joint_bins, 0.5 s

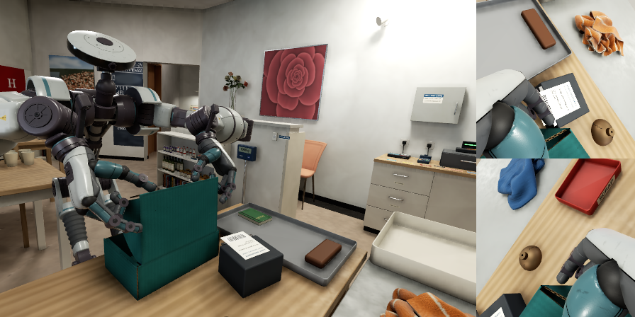R joints 107 62 -73 113 67 -60 136, 797 -191 1023, 35 80 -48, 53 -59 -61, 49, tips 24 10 153, 21 106 154, 9 54 93. L joints 112 43 -79 114 53 -70 159, 794 7 1023, 40 -78 -48, -50 -63 60, 50, tips 24 -10 153, 21 -106 155, 8 -54 93. Torso joints 386. Camera 1272 -435 1238, -64 74 -20, 74 67 7

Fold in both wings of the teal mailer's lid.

125 127 129 109 182 151 80 106 126 127 128 128 128 128 128 128 127 121 133 134 115 161 167 96 103 126 128 128 128 128 128 127 128 127 127
